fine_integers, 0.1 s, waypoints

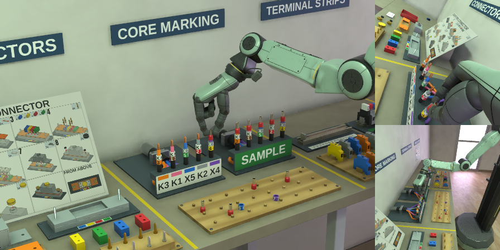R 732 152 140, -2 7 -100, 60 80 4, 0, tips 21 42 149, 23 68 151, 8 54 76, -14 51 67. Base. Camera -477 1261 804, 71 -60 -37, -66 -76 -3
73210,15185,13977,-9701,-29377,-969,35,2054,4162,14868,2251,6818,15073,827,5394,7623,-1394,5137,6700,0,0,0

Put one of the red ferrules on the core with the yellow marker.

73218,15187,14364,-9701,-29376,-967,738,2054,3562,14868,2151,7618,15073,827,5294,7923,-1394,5037,7100,44,0,-1
